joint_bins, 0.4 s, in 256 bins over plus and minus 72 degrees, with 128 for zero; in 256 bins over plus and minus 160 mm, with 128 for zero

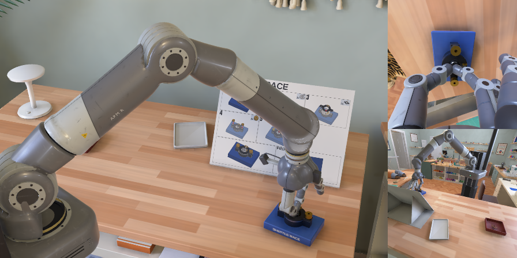R joints 27 50 1 84 -7 50 -52, 643 -235 80, 8 1 -100, 99 14 8, 0, tips 0 -11 175, 30 99 175, 0 8 178, -30 100 175. Torso joints 908. Base. Camera -292 -787 1013, 60 59 -54, 69 -73 -3

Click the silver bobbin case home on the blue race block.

127 129 127 127 127 130 128 0 128 128 128 128 128 128 128 128 128 128 128 128 128 128 128 128
